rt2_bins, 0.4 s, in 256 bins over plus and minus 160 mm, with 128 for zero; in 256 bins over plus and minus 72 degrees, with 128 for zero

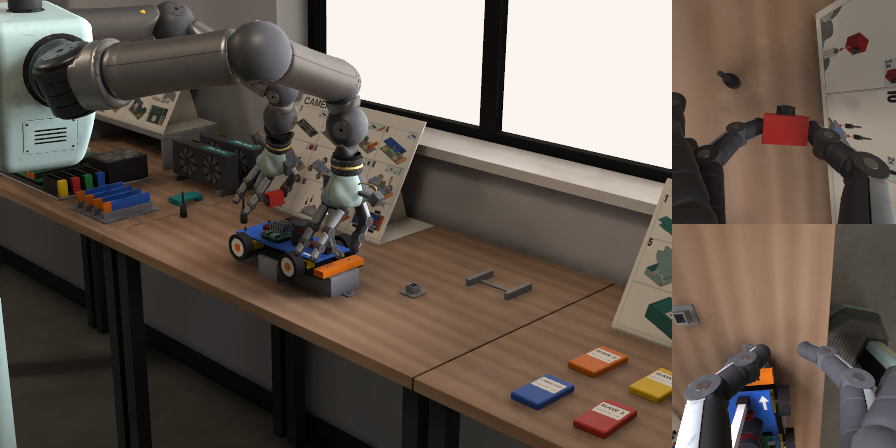R 531 -355 928, 0 0 -100, -97 -26 0, 25, tips 0 -22 144, 23 102 129, 0 21 147, -23 101 131. L 644 214 853, 10 39 -92, 99 9 14, 33, tips 0 27 144, 23 -91 138, 0 -24 146, -23 -91 138. Base. Camera -363 -1998 1623, 44 83 -33, 88 -47 0

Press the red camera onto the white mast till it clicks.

0 128 128 128 128 128 128 204 128 128 128 128 128 128 128 128 128 128 128 128 120 81 155 110 117 168 218 128 127 128 128 136 132 128 129 128 128 131 130 128 128 128
